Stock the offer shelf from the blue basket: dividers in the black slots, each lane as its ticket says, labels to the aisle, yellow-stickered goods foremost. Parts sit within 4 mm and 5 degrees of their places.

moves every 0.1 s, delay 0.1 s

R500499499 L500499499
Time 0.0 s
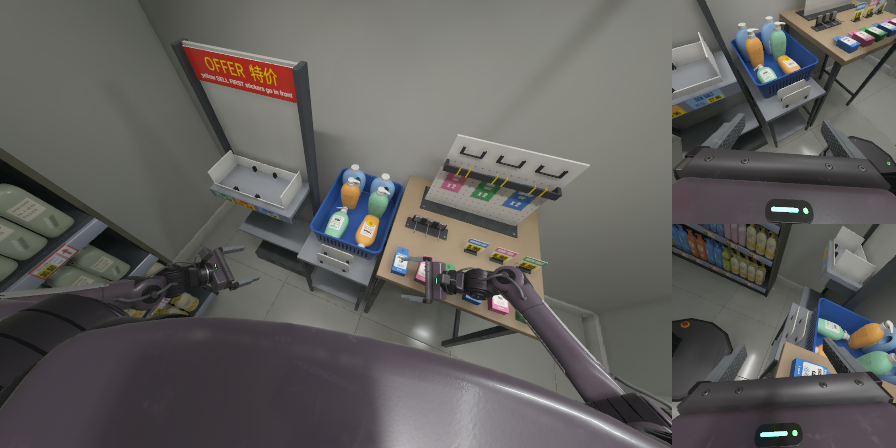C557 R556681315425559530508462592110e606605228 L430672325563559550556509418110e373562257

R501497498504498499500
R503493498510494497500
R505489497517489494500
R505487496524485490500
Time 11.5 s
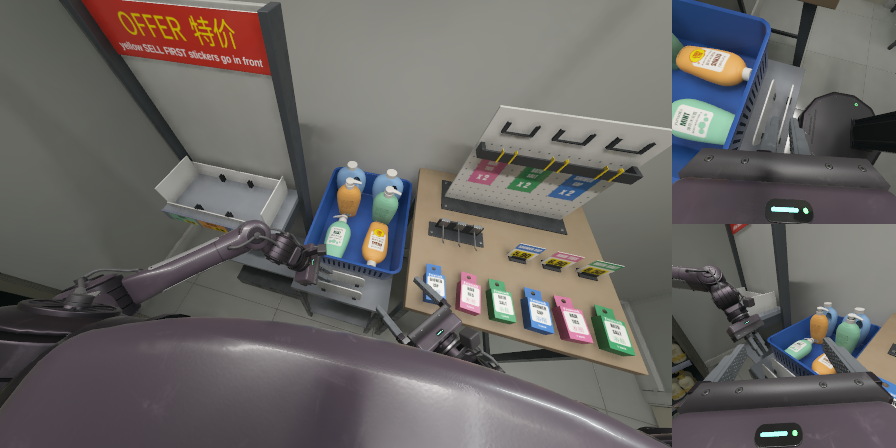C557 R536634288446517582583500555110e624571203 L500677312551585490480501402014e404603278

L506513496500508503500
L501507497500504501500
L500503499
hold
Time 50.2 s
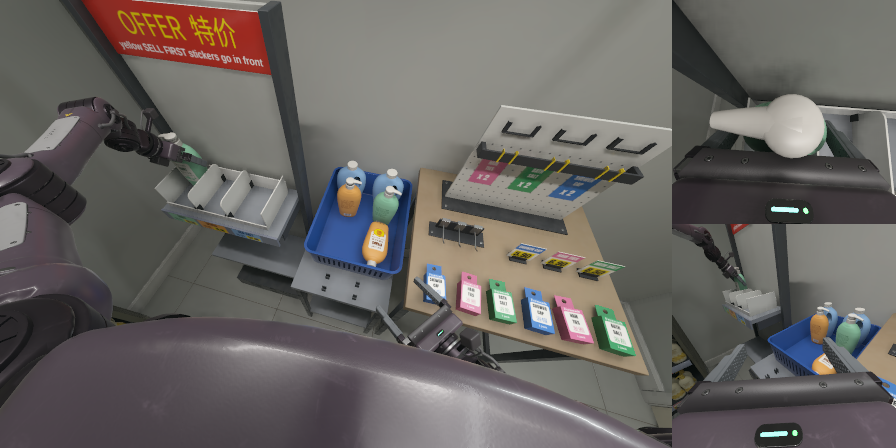C557 R537633288446517582583500555110e625571203 L375632403516584552596500471110e393559299

L501495496
L500488492
L497480486
L496473481
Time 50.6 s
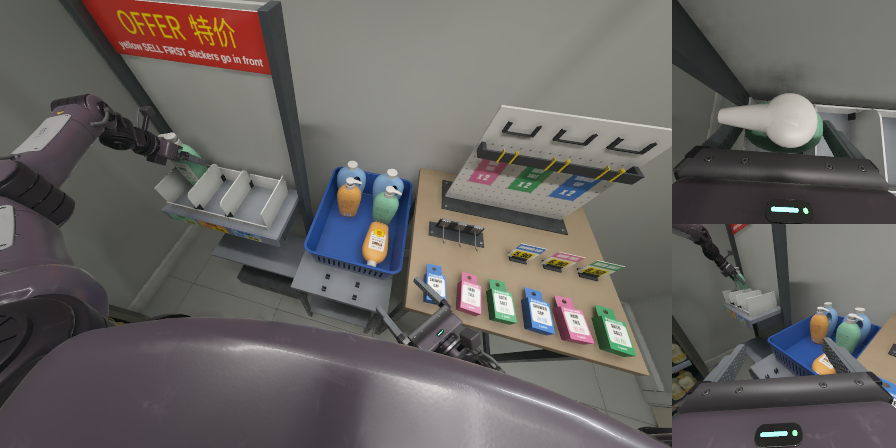C557 R537633288446517582583500555110e624571203 L374627400516584552596500471110e388557294

L495471480
L496473482
L498481488
L500491494
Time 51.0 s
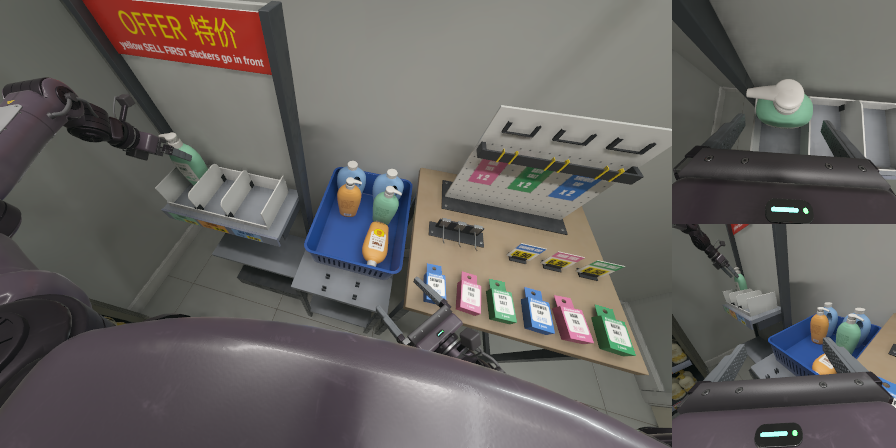C557 R537633288446517582583500555110e625571203 L372617394516584552596500471110e382553286

L501498498
hold
hold
hold
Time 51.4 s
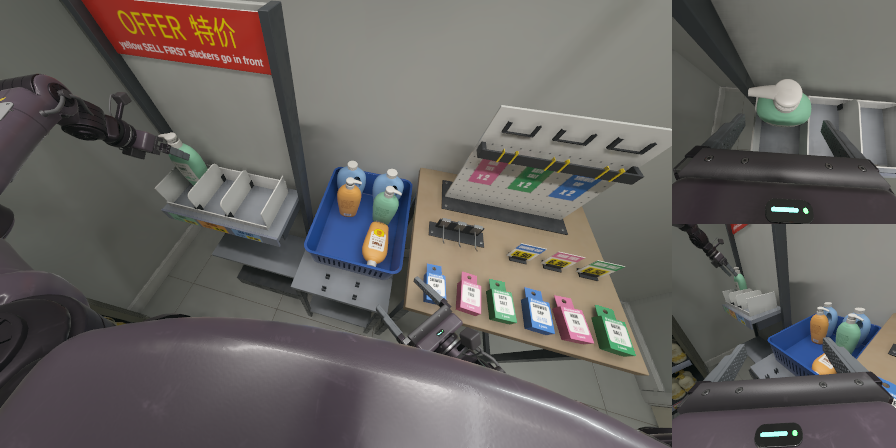C557 R537633288446517582583500555110e625571203 L372617394516584552596500471110e382553286

hold
L501499499
hold
hold
hold
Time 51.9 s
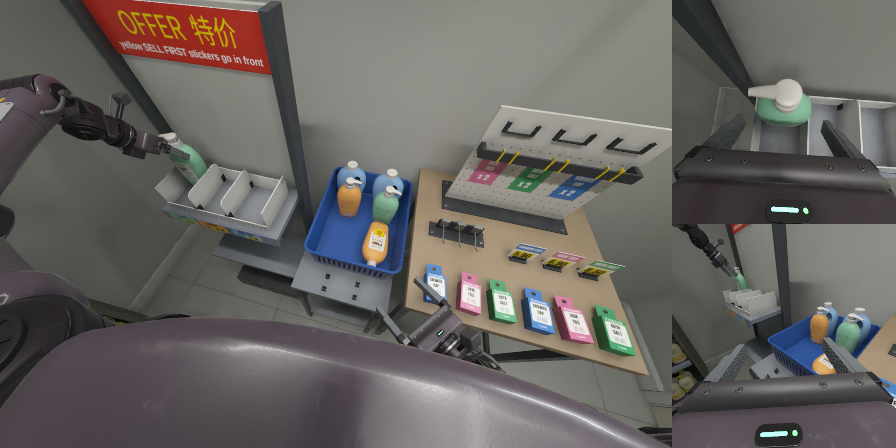C557 R537633288446518582583500555110e625571203 L372617394516584552596500471110e382553286

L504496493506501498500
L508495487513502496500
L515500478517503496500
L525507471519504495500
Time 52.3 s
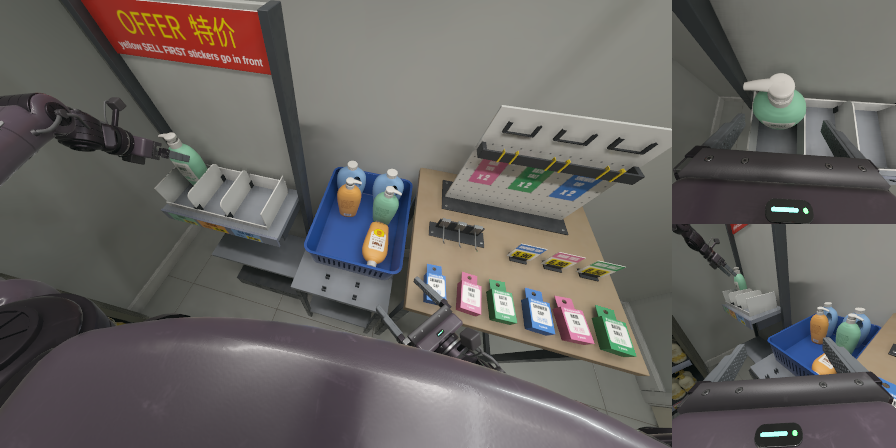C557 R537633288446517582583500555110e625571203 L377617387522571567595501468110e375551270

L533515466519505493500
L537520464519506493500
L539522462518506493500
L540523461518505492500
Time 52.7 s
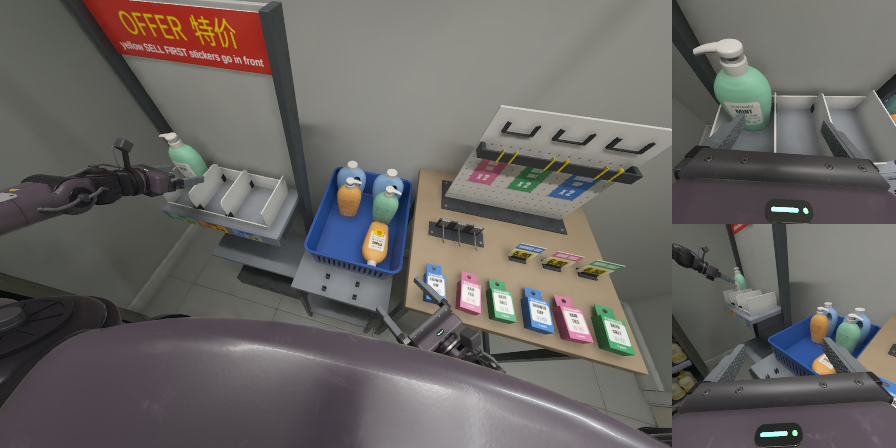C557 R537633288446517582583500555110e625571203 L390625374533551579592501461110e372544257

L541522460517505493500
L542521460515506493500
L543520461513507494500
L546518461512507495500
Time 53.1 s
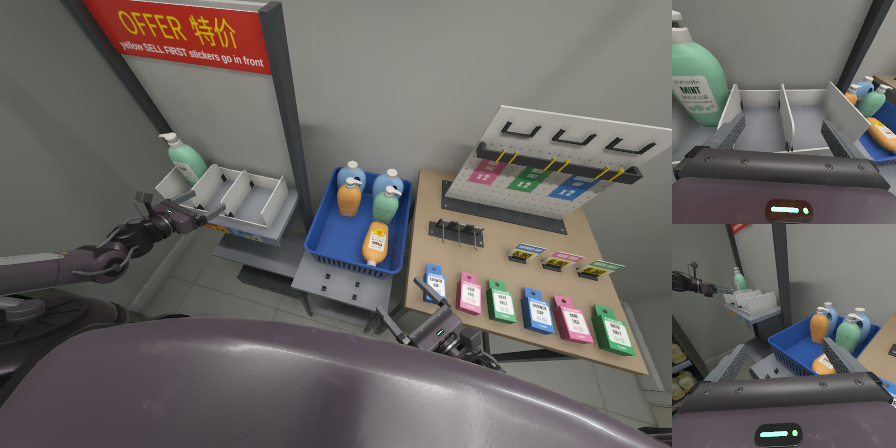C557 R537633288446517582583500555110e625571203 L409635356544528585589501454110e372549261

L547515461510507495500
L548513461508507495500
L549510461506508496500
L550507461505508497500e507521512
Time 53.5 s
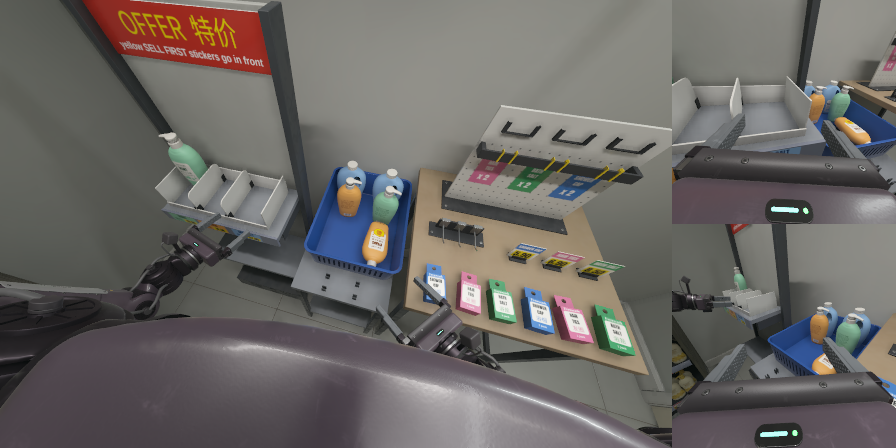C557 R537633288446518582583500555110e625571203 L429641339555515582583501444110e374560267

L550504461504507497500
L550502462504507497500
L550503461503507497500
L549501461502507498500e507522500
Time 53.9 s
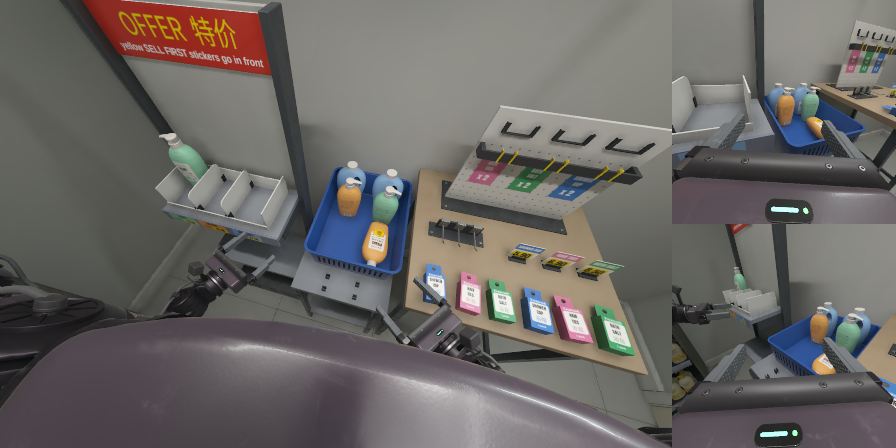C557 R537634288446517582583500555110e624571203 L452643322564507577577501436110e378570271

L547501464502507498500e507522497
L544501467502506498500e509523498
L538502473501506498500
L531502479501505498500
